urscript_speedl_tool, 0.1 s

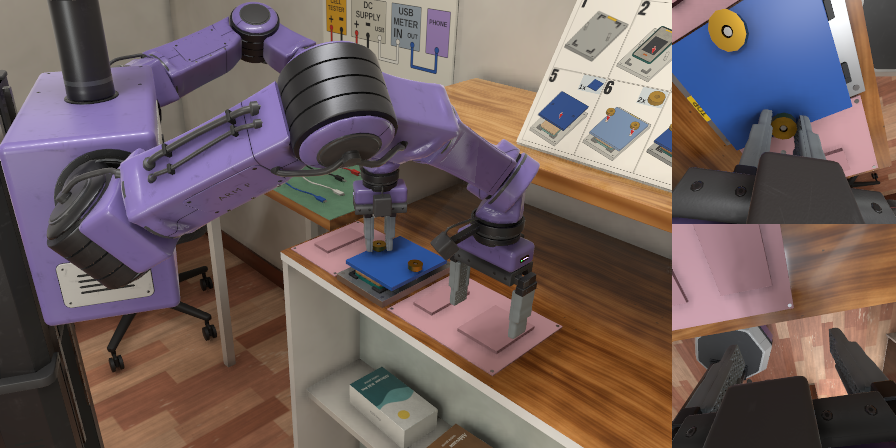R 207 539 759, 0 100 0, 64 0 -77, 94. L 73 603 1075, 0 100 0, -100 0 -7, 27. Base. Camera 654, -1 46 89, 100 2 0

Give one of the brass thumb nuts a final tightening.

speedl(in_tool([0.000, 0.000, 0.000, 0.00, 0.00, 0.00]), a=5) # right
rq_move(0) # right
speedl(in_tool([0.000, 0.000, 0.000, 0.00, 0.01, 1.93]), a=5) # left
rq_move(255) # left
set_base([0.000, 0.000, 0.00])
